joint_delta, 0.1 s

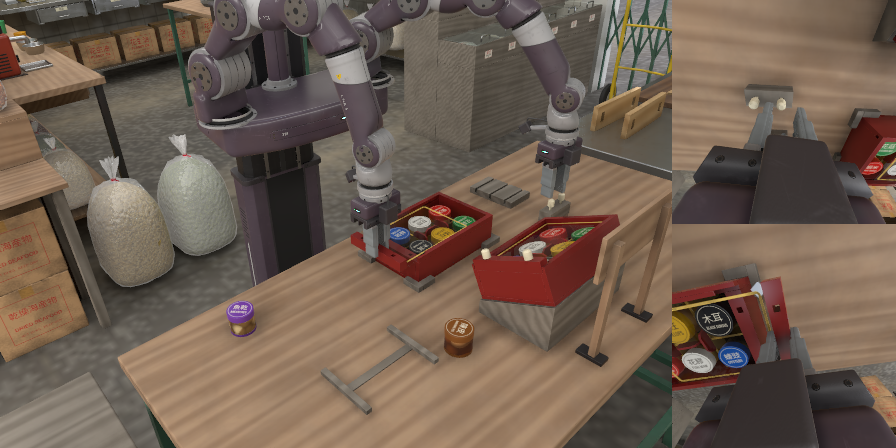R joints -23 38 34 90 -1 18 16, 412 -37 82, 1 0 -100, 14 -99 0, 20. L joints 30 53 21 72 1 34 -31, 470 425 88, 1 -1 -100, 1 -100 1, 32. Torso joints 837. Base. Camera 1206 -576 731, -74 42 -52, 52 85 -7

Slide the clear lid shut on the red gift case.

R461510491485515513523480 B500500500
